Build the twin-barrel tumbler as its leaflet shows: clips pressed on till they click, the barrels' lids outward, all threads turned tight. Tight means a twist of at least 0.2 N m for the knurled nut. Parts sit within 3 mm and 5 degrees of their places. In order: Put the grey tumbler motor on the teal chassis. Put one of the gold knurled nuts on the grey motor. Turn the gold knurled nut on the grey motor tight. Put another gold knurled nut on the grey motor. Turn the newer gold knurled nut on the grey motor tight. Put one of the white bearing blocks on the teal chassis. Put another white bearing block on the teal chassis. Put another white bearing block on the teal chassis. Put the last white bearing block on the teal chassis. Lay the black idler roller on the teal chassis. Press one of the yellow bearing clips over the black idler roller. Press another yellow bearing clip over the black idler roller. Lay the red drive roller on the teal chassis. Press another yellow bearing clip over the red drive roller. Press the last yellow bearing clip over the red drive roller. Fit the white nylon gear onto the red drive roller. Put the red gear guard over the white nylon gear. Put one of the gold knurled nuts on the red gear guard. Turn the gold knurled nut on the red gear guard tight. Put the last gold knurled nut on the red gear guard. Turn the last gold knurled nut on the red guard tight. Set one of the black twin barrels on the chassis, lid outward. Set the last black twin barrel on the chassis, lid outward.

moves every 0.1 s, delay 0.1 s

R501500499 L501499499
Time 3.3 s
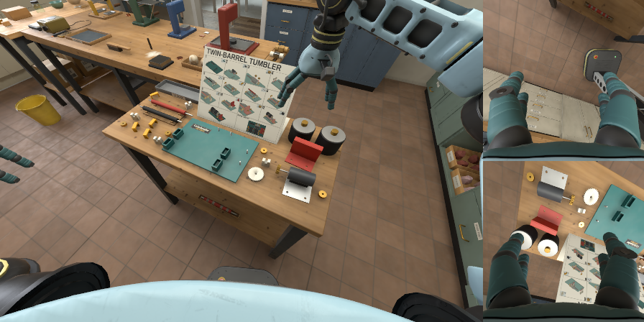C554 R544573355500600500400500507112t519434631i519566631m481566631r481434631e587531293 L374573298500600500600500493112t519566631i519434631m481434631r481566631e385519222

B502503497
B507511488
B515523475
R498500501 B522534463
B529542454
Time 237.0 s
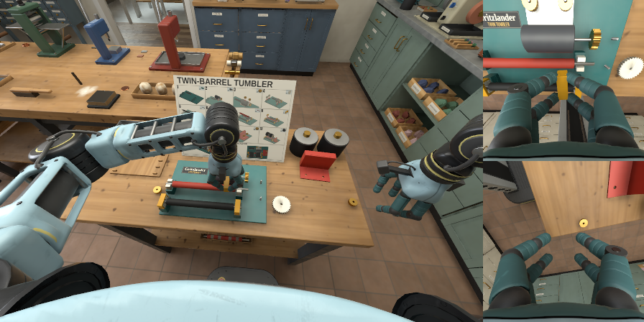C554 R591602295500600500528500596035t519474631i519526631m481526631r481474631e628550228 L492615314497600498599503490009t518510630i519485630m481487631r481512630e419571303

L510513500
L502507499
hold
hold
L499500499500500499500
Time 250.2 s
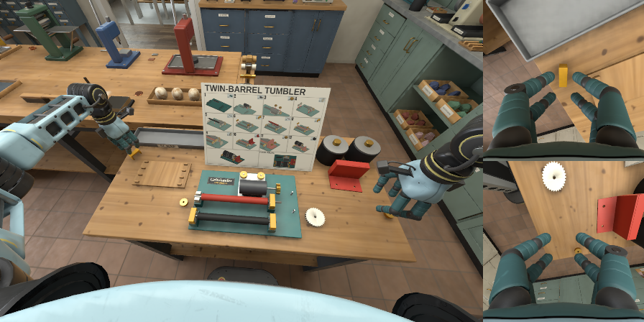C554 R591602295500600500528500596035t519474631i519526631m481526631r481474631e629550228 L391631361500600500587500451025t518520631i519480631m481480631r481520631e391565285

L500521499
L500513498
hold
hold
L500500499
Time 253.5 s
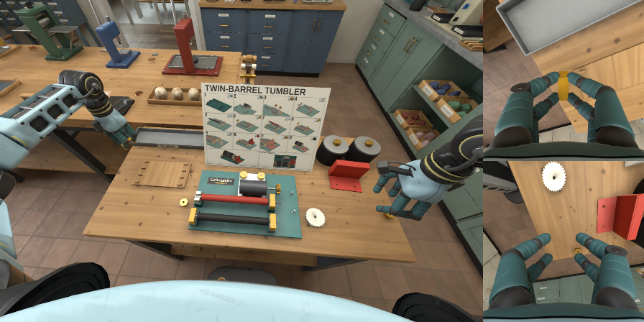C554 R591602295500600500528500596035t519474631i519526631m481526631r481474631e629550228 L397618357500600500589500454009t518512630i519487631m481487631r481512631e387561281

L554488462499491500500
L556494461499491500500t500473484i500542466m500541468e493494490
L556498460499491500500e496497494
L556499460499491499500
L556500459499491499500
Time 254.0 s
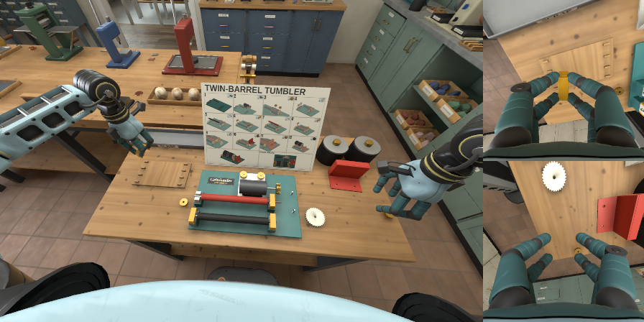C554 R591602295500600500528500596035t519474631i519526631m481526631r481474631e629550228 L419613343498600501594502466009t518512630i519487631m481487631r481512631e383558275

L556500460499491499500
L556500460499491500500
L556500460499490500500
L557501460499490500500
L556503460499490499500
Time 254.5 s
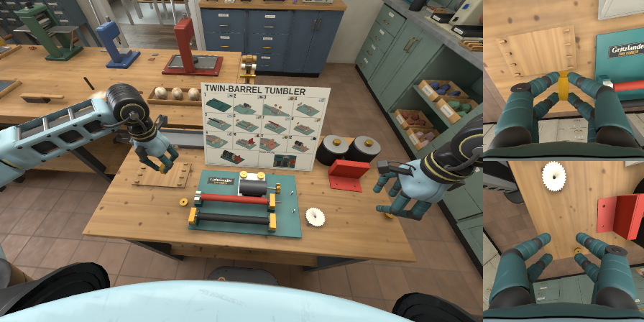C554 R591602295500600500528500596035t519474631i519526631m481526631r481474631e629550228 L442613327498600501598503479009t518512630i519487631m481487631r481512631e384560278

L553507462500491499500
L548512465500492499500
L535516474500494500500
L520518484
L508513493499498499500
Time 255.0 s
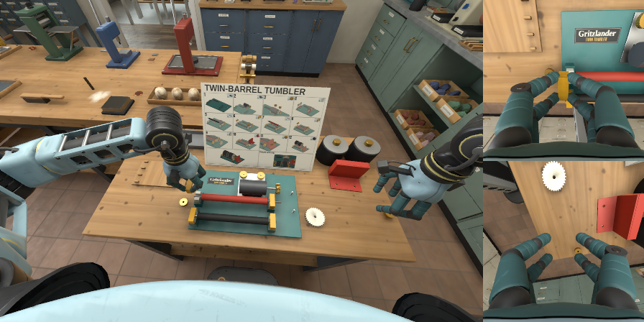C554 R591602295500600500528500596035t519474631i519526631m481526631r481474631e628550228 L463616312497600501600503492009t518512630i519487631m481487631r481512631e392566287

L502507497
hold
hold
hold
hold
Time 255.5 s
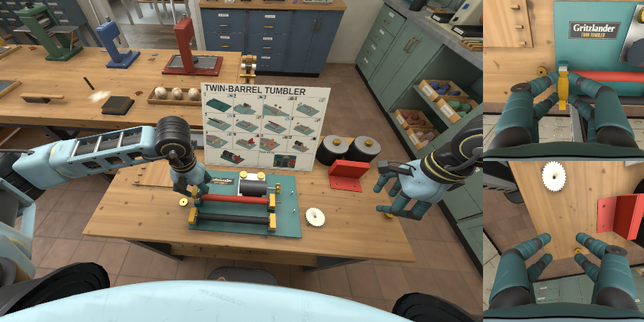C554 R591602295500600500528500596035t519474631i519526631m481526631r481474631e628550228 L465620311498600500600502493009t518512630i519487631m481487631r481512631e394568287

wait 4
Lt500474485i500542465m500541467
L499500499
hold
hold
L498504499500500501500
L497509500499500502500
L498510500
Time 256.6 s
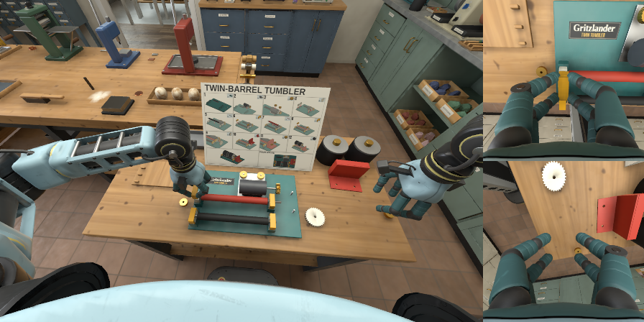C554 R591602295500600500528500596035t519474631i519526631m481526631r481474631e628550228 L465620311498600500600502493009t518513630i519488631m481487630r481512631e394568287

L499509500
L499506499
L499505499
L499504499
L500503499
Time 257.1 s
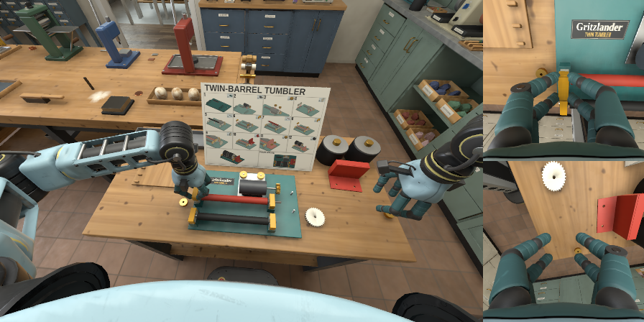C554 R591602295500600500528500596035t519474631i519526631m481526631r481474631e628550228 L465624311496600499600504493009t518513630i519488631m481487630r481512631e394569287

L500504499
L500504499
L499506499
L499506499
L499505499
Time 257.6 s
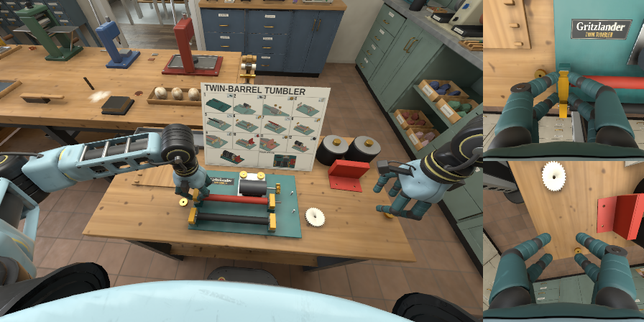C554 R591602295500600500528500596035t519474631i519526631m481526631r481474631e628550228 L465626311496600499600504493009t518513630i519488631m481487630r481512631e394570287

hold
hold
hold
L499503499
L499506499e500499500
L499509499
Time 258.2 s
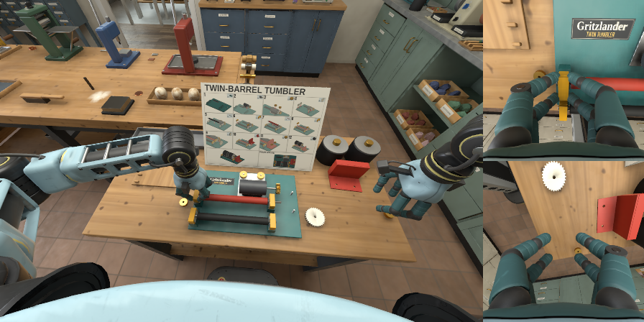C554 R591602295500600500528500596035t519474631i519526631m481526631r481474631e628550228 L465627311496600499600504493009t518513630i519488631m481487630r481512631e394571287

L499510499
L499510499
L499512499
Lt500472483i500541468m500540469
hold
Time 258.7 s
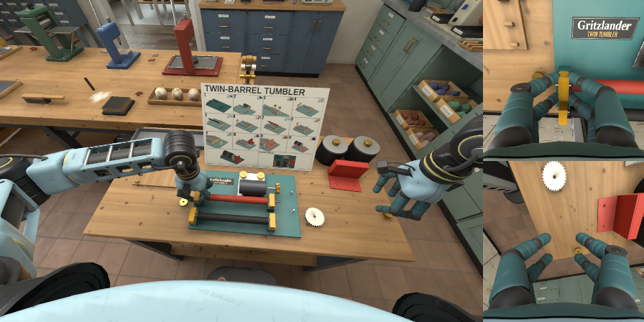C554 R591602295500600500528500596035t519474631i519526631m481526631r481474631e628550229 L465630312496600499600504493009t518513630i519488631m481488630r481512631e394571288

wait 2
L499505499
L498501499
L498498499
L499496499
hold
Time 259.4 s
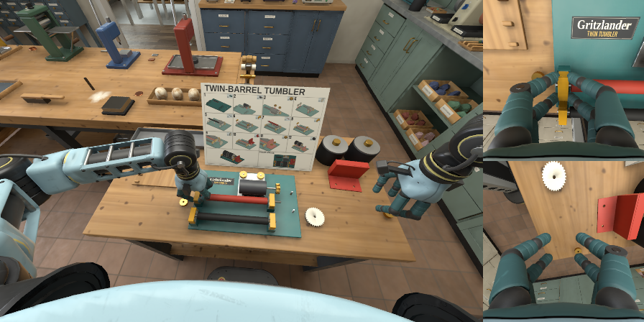C554 R591602295500600500528500596035t519474631i519526631m481526631r481474631e628550229 L465629311496600499600504493009t518512629i519487631m481487630r481512630e394571287

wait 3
L499498499
L499500499t500478489i500534478m500533479r500467479
Lt500492497i500513495m500513495r500488495
Lt500501500i500499500m500499500r500501500
Lt500502500i500498500m500498500r500502500
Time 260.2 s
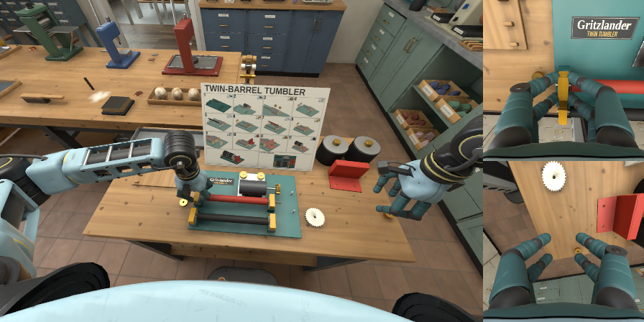C554 R591602295500600500528500596035t519474631i519526631m481526631r481474631e628550228 L465629311496600499600504493010t518513630i519487631m481487631r481513631e394571287

hold
hold
L499499499
L499491499
L499483499t500499499
L499477499r500499499
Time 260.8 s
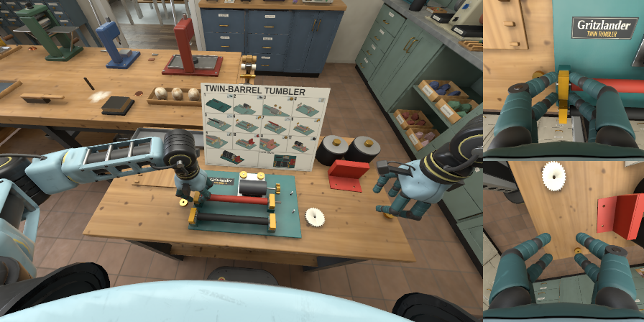C554 R591602295500600500528500596035t519474631i519526631m481526631r481474631e628550228 L465628311496600499600504493015t518515630i519484631m481484631r481515631e394571287

L499476499i500499500m500499500r500500499
L499483499t500501501i500498500r500502500
Lt500502502
L500497499t500503502m500499500r500502501
Lt500502501
